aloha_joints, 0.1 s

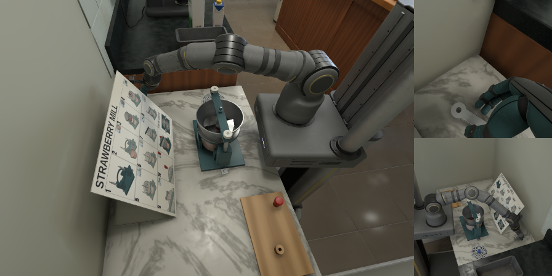R joints -6 73 -40 62 54 37 36, 649 -140 41, 19 45 -87, 37 -86 -36, 27, tips 13 20 105, 20 59 105, 5 59 105. Torso joints 576. Base. Camera 386 504 666, -2 -60 -80, -100 0 3
[-0.104, 1.266, -0.706, 1.073, 0.942, 0.646, 0.627, 0.33, 0.013, 0.020, 0.105, 0.020, 0.059, 0.105, 0.005, 0.059, 0.105, 0.576, 0.000, 0.000, 0.000]

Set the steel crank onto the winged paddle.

[-0.104, 1.269, -0.701, 1.079, 0.946, 0.636, 0.620, 0.32, 0.013, 0.021, 0.105, 0.020, 0.058, 0.105, 0.005, 0.058, 0.105, 0.576, 0.000, 0.000, 0.000]
